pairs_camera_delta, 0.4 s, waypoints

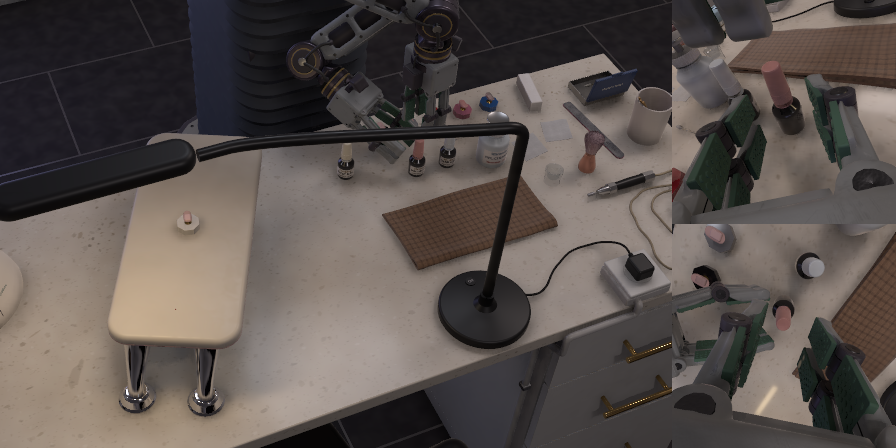R 158 -193 1905, -3 67 75, 58 62 -53, 40. L 121 -154 1978, 74 67 -4, -56 60 -57, 48. Camera 2183, 3 -67 -74

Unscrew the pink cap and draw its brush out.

R: position x=+0 y=+0 z=+0 grip=-1 | L: position x=+30 y=+33 z=+6 rotation rx=+0.1 ry=+0.0 rz=+0.3 grip=-1
